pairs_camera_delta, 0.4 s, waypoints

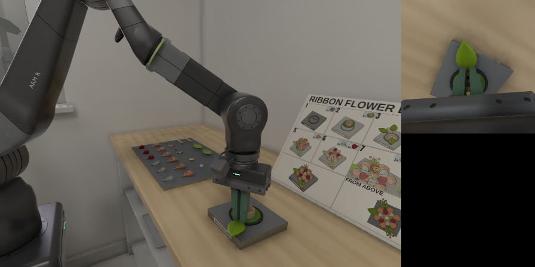R 86 177 504, 2 96 27, -86 -12 50, 6. Base. Camera 346, -1 -96 -27

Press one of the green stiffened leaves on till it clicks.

position x=+0 y=-9 z=-3 rotation rx=-0.2 ry=-0.1 rz=+0.4 grip=+40 | base forward=+0 left=+0 turn_left=+0.0
